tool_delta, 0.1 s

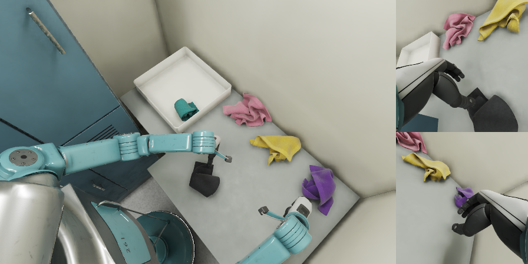R 266 836 87, 0 100 0, 77 0 64, 29, tips 15 25 124, 21 69 125, 4 69 125. L -1 849 295, -8 95 -31, -26 -32 -91, 60, tips 15 -9 125, 21 -84 125, 4 -84 125. Base. Camera 1744, -6 90 43, 100 7 0

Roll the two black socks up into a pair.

R500500500500500500501t500500500i500500500m500500500 L498519509511500504499t500500500i500499500m500500500 B500500500
